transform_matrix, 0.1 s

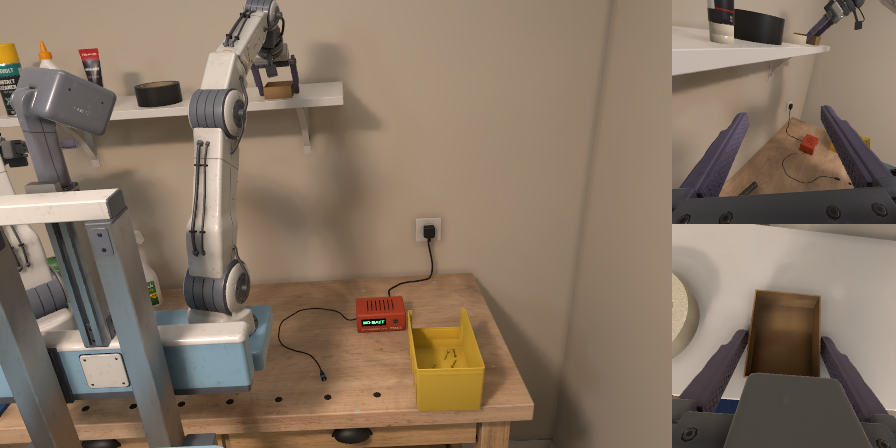R 767 -286 677, 63 0 -77, 0 -100 0, 80. L 622 214 604, 43 -90 -7, -87 -43 25, 80. Camera -597 -457 894, 91 3 -41, 1 -100 -7
right matrix: 0.773 0.001 0.634 0.767 0.004 -1.000 -0.003 -0.286 0.634 0.004 -0.773 0.677; gripper: 0.080
left matrix: 0.252 -0.869 0.426 0.622 0.044 -0.430 -0.902 0.214 0.967 0.246 -0.070 0.604; gripper: 0.080

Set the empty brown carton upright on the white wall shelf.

right matrix: 0.773 0.001 0.635 0.756 0.004 -1.000 -0.003 -0.286 0.635 0.004 -0.773 0.691
left matrix: 0.252 -0.869 0.426 0.622 0.044 -0.430 -0.902 0.214 0.967 0.246 -0.070 0.605
